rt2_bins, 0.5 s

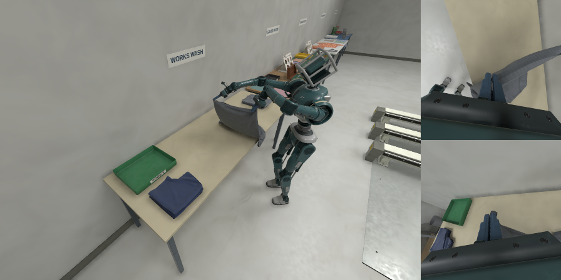R 770 -231 382, 83 3 -55, -20 -92 -34, 2. L 463 16 389, 42 -9 -90, 39 -88 27, 4. Base. Camera 793 1305 1110, 2 -78 -62, -100 -1 -2

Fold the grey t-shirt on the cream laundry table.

0 128 128 128 128 128 128 253 128 128 128 128 128 128 242 127 127 128
